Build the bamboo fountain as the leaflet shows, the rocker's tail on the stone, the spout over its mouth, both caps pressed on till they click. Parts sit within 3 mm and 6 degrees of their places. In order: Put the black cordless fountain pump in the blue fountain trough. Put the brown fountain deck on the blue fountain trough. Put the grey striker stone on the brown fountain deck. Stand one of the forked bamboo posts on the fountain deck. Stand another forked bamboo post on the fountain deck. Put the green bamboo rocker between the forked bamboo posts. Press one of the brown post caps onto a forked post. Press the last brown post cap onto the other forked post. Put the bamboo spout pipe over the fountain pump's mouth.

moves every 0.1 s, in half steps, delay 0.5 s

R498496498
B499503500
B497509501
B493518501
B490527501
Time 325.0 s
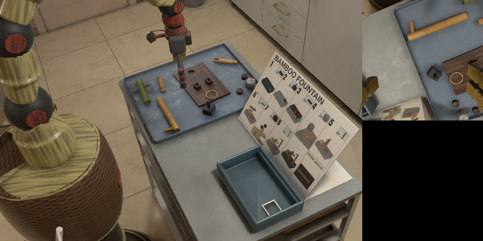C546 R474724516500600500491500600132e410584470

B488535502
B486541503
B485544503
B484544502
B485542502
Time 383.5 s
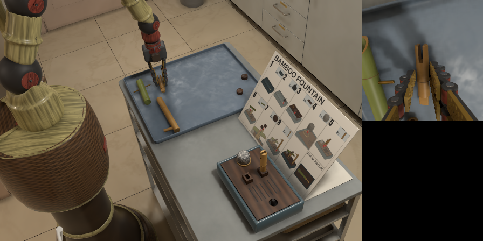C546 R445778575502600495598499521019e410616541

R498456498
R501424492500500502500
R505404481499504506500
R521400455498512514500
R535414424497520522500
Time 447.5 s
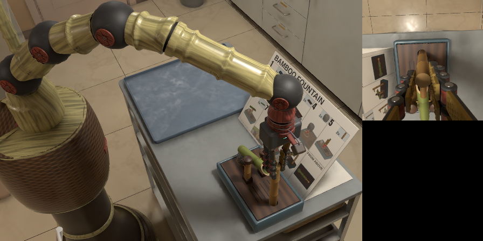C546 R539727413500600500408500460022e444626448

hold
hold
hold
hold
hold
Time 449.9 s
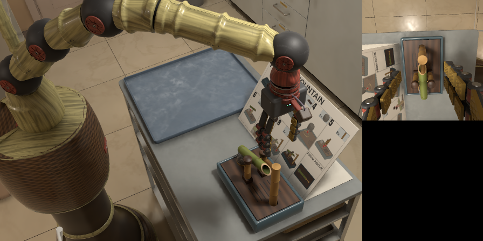C546 R539699413499600500408500460070e440618449

hold
hold
hold
hold
hold
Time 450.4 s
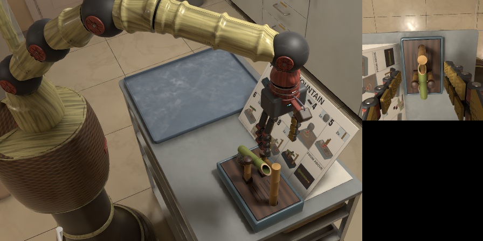C546 R539699413499600500408500460070e440618449

hold
hold
hold
hold
hold
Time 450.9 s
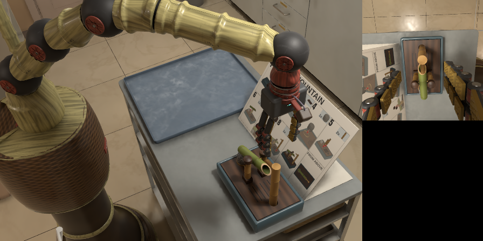C546 R539699413499600500408500460070e440618449

done
